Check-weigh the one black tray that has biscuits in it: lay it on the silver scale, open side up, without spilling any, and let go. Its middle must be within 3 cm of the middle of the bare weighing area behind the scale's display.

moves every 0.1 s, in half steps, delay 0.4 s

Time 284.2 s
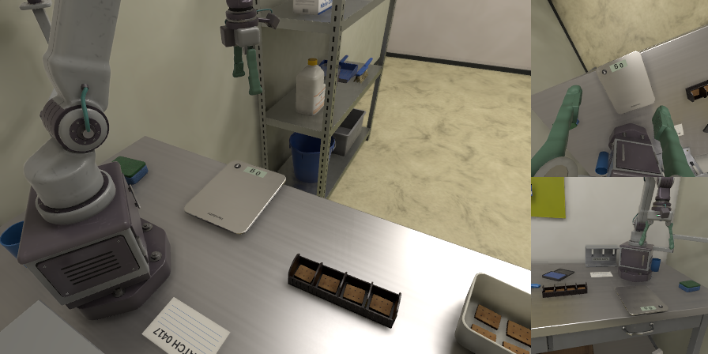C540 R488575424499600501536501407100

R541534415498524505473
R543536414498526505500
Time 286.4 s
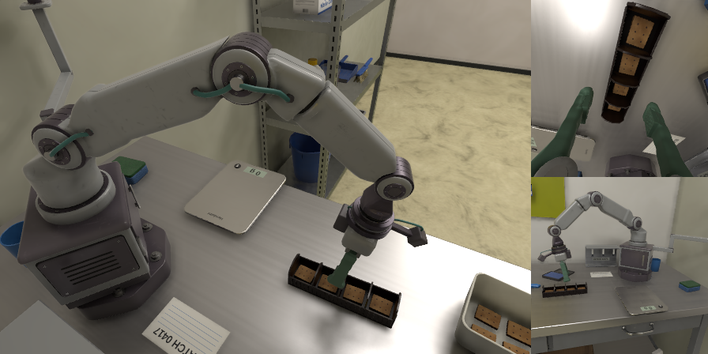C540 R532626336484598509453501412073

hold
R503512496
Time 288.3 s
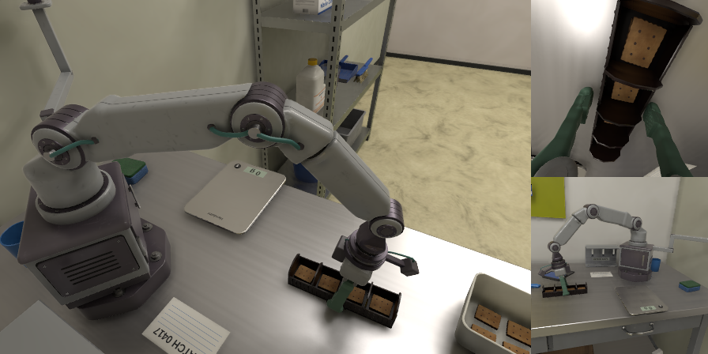C540 R533643335484598509453500412073

R500472500
R497456504
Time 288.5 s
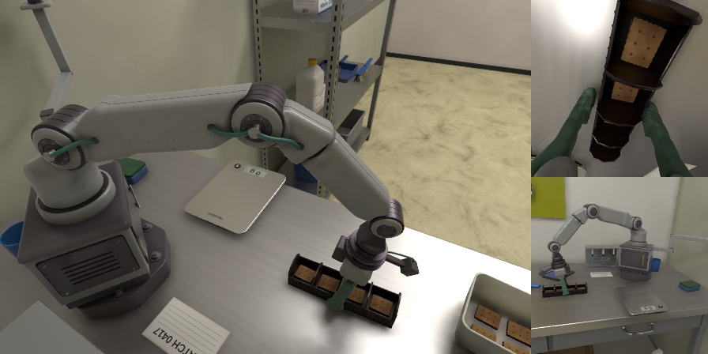C540 R533643335484598509453500412057

R493448508
R491460509
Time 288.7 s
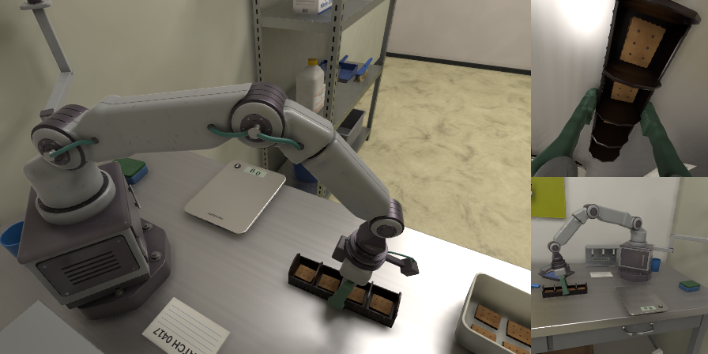C540 R533643335484598509453500412057

R496482505
hold
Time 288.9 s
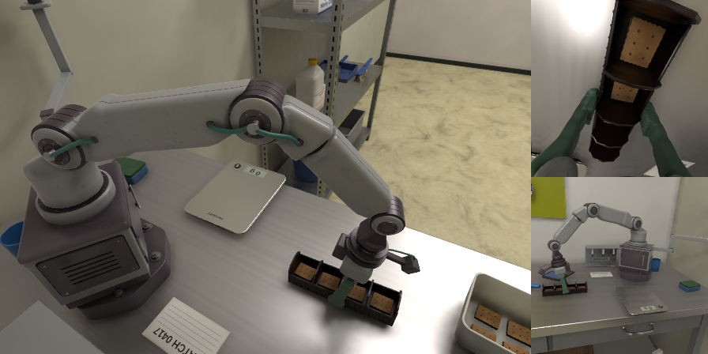C540 R533640335484598509453500412057

hold
R481498524
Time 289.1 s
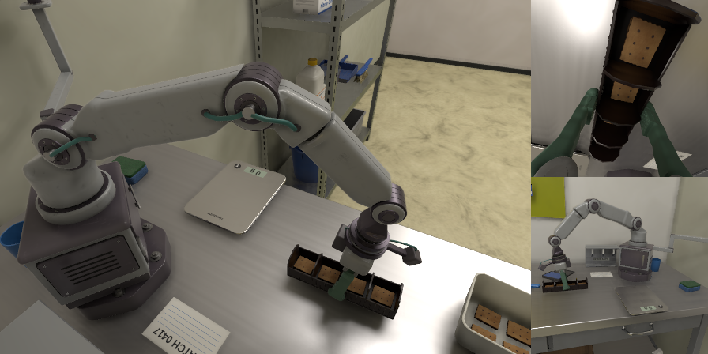C540 R532634336485598509453501412057

R458494549
R443492567
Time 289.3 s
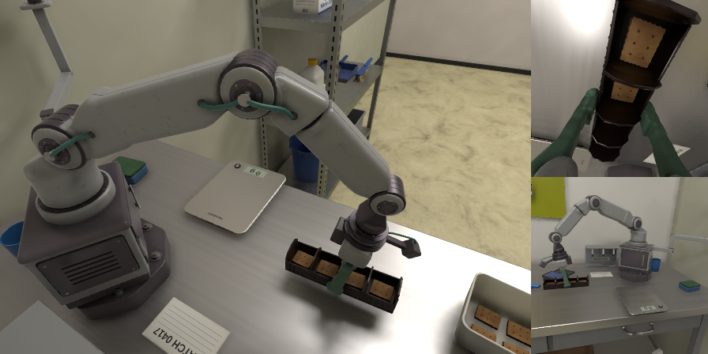C540 R531632336484598509453500412057

R432492577
R428492581500502500500
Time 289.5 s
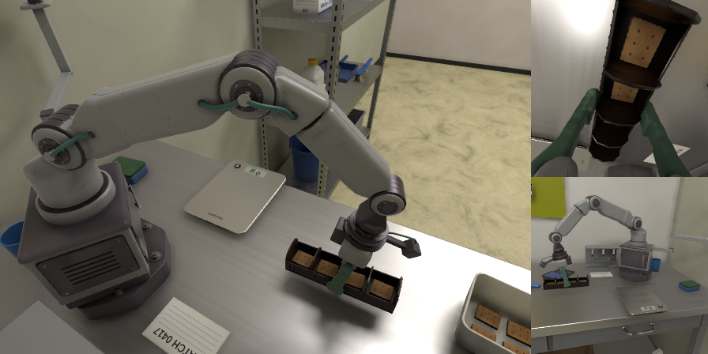C540 R531633337484598509453500412057

R428492581
R428492581
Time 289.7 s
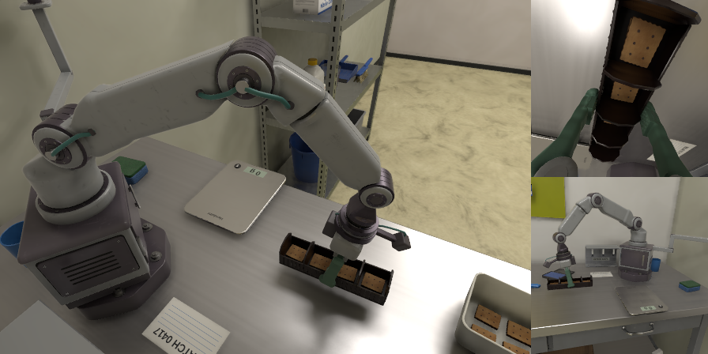C540 R525632343485598509453500412057

R429492583
R429494583501502502500
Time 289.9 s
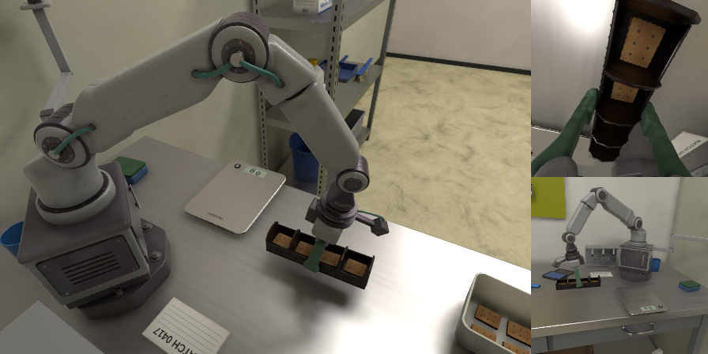C540 R518631352485598508453500412057

R428494581
R429496583
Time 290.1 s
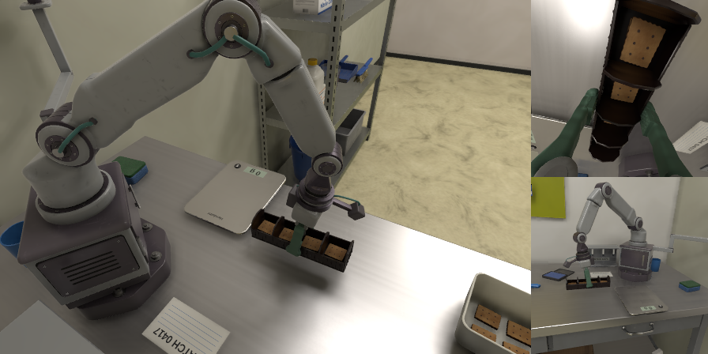C540 R510630361485599508453500412057

R427498584
R427502584
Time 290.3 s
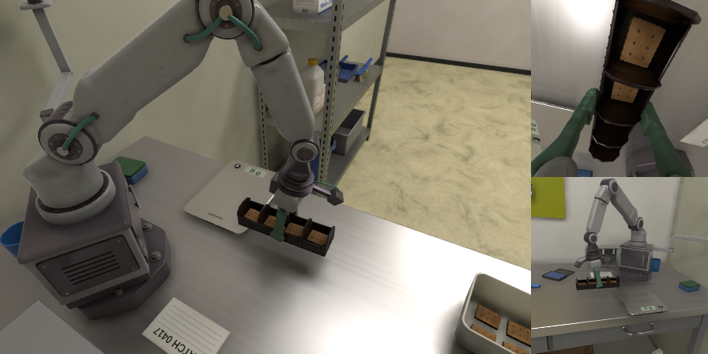C540 R502630370485599508452500412057

R430508582501502502500
R441518572
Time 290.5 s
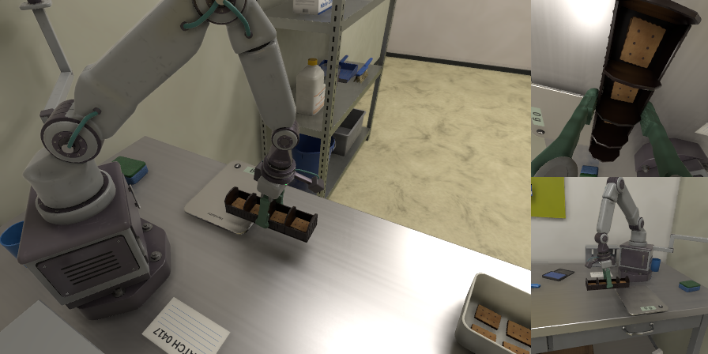C540 R494629379485599508452500412057

R453530557
R472534533
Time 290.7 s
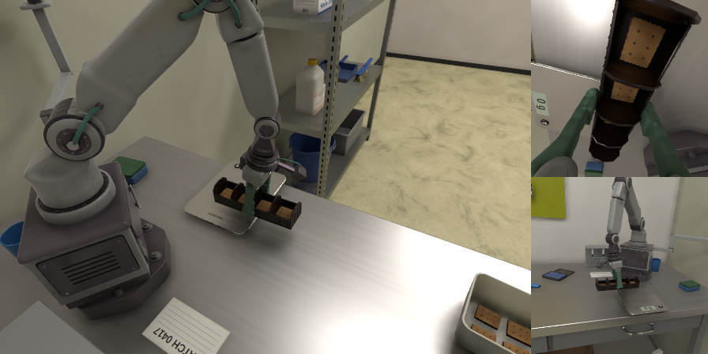C540 R485629388485599508452500412057

R490530515
R499522507
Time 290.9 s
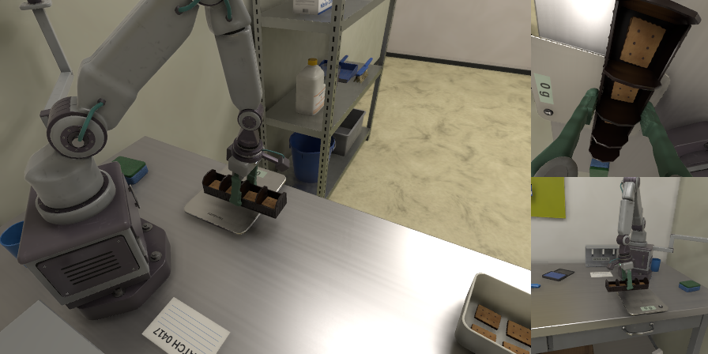C540 R478630397485599508451500413057

R500512504
R501504502
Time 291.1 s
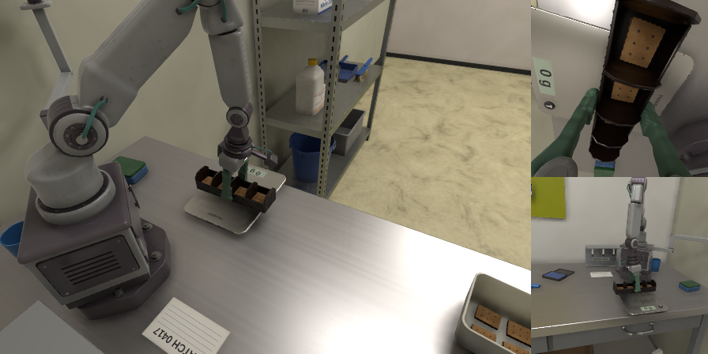C540 R473634402484598508451499413057

hold
hold
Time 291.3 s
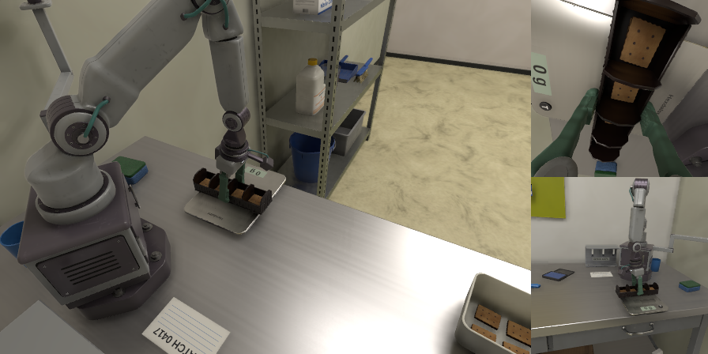C540 R473637403484598508451500413057

R500500500500500500524
hold
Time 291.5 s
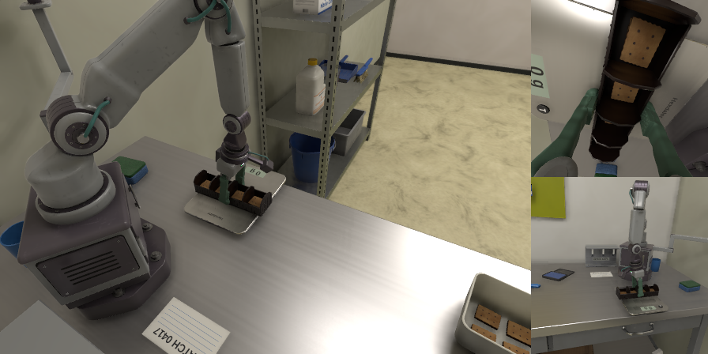C540 R473638403484598509451500413057

hold
hold
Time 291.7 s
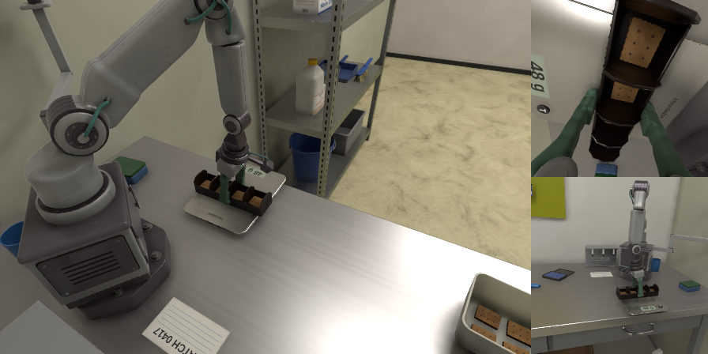C540 R473638403484598509451500413057

hold
hold
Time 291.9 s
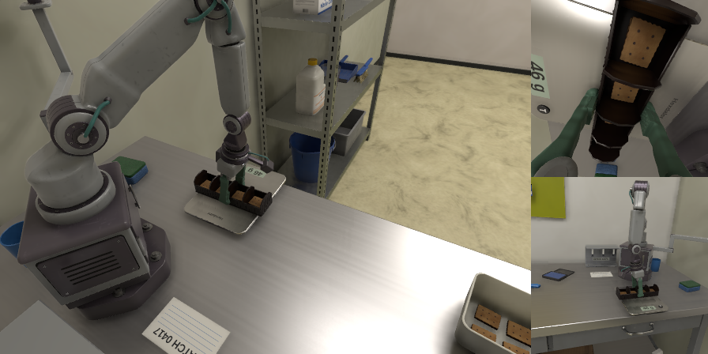C540 R473638403484598509451500413066

R500488500
R500468500
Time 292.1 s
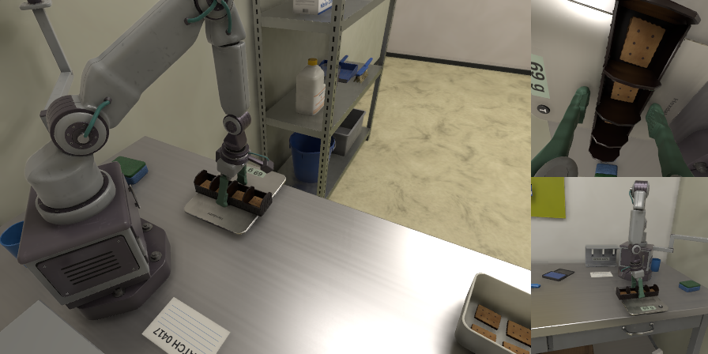C540 R473638403484598509451500413081

R500442500
R500422500
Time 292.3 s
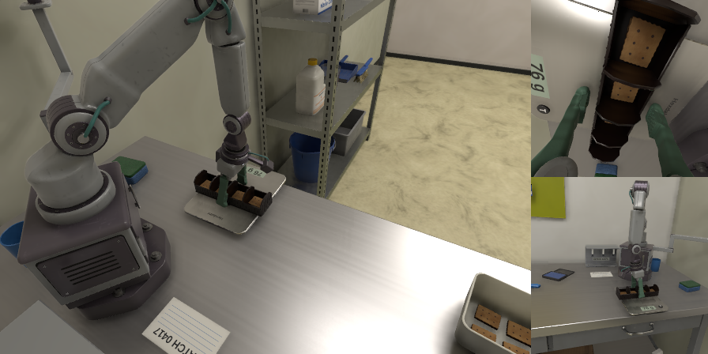C540 R473638403484598509451500413081

R501416497
R501424497
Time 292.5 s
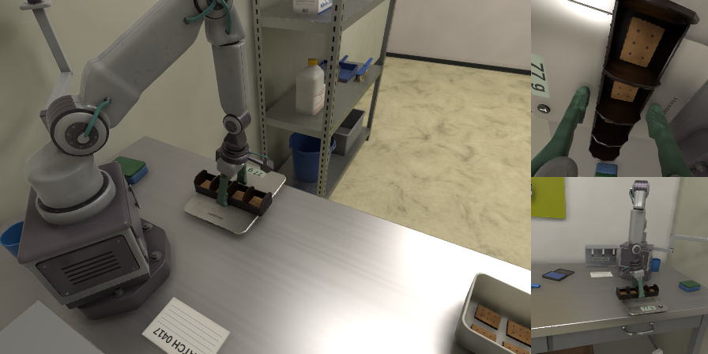C540 R473636403484598509451500413081

R499446498
R500476500
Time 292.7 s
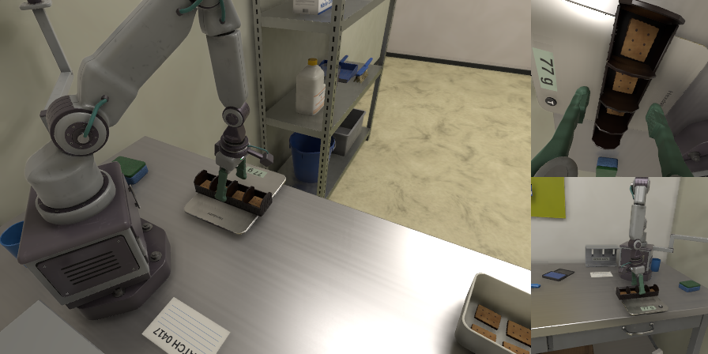C540 R473629403484598509451500413081

R500494500
hold
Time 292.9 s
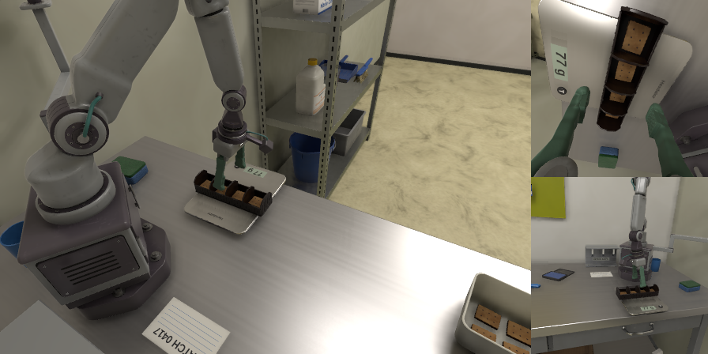C540 R473620403484598509451500413081

hold
hold
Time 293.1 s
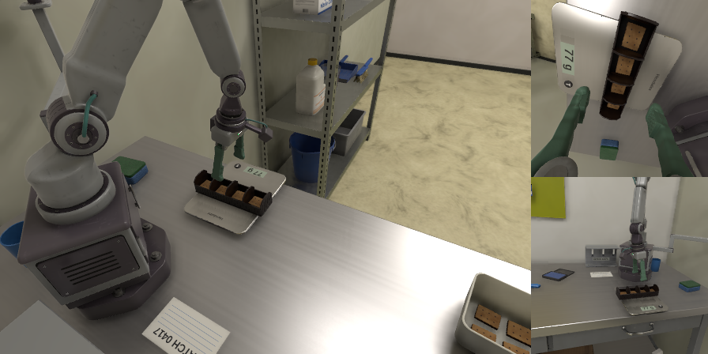C540 R473615403484598509451500413081

hold
hold
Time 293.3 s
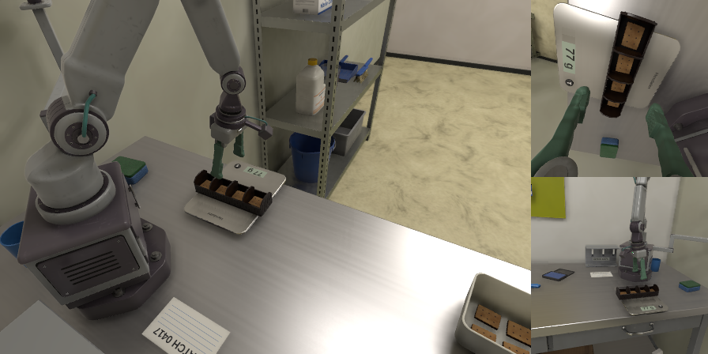C540 R473614403484598509451500413081

hold
hold
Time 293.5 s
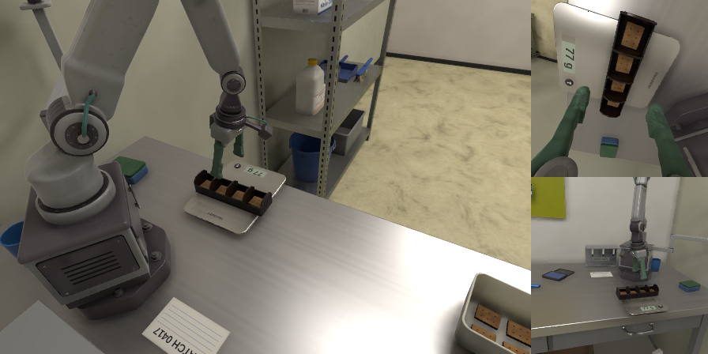C540 R473614403484598509451500413081

hold
hold
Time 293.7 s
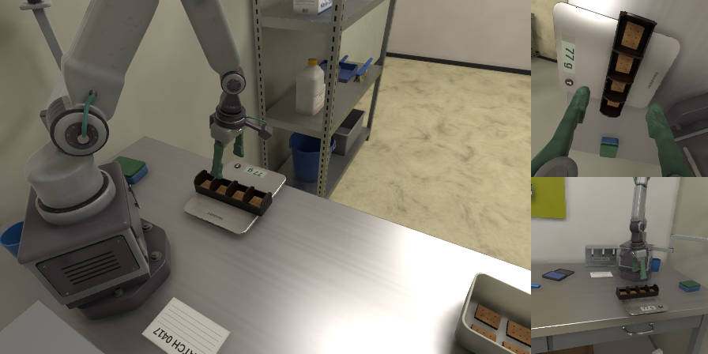C540 R473614403484598509451500413081

hold
hold
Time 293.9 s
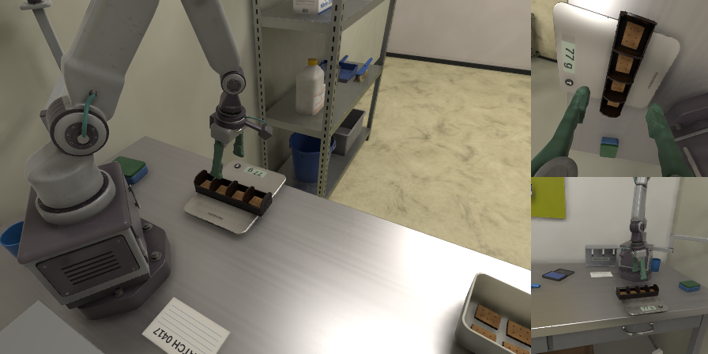C540 R473614403484598509451500413081

done
